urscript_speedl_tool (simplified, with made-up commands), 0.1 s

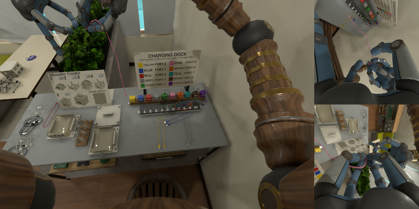R -250 197 510, -76 65 -4, -51 -55 67, 10, tips 0 -17 179, 14 0 178, 1 12 179, -17 -1 180. L -328 227 536, 72 70 1, -10 9 99, 40, tips 0 30 163, 145 0 159, 0 -30 163, -149 -1 155. Base. Head 0 54. Camera 886, 0 81 58, 100 0 0

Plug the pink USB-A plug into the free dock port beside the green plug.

right: speedl(in_tool([-0.028, 0.008, -0.014, -0.12, -0.38, 0.36]), a=5)
right: rq_move(254)
right: set_thumb([0.000, 0.017, -0.002])
right: set_index([0.000, 0.000, 0.000])
right: set_middle([0.000, 0.000, 0.000])
right: set_ring([0.000, 0.000, 0.000])
left: speedl(in_tool([0.181, 0.067, 0.124, -0.02, -0.29, -1.15]), a=5)
left: rq_move(203)
left: set_thumb([0.000, 0.000, 0.000])
left: set_index([0.000, 0.000, 0.000])
left: set_middle([0.000, 0.000, 0.000])
left: set_ring([0.000, 0.000, 0.000])
set_base([0.000, 0.000, 0.00])
set_head([0.00, 0.00])
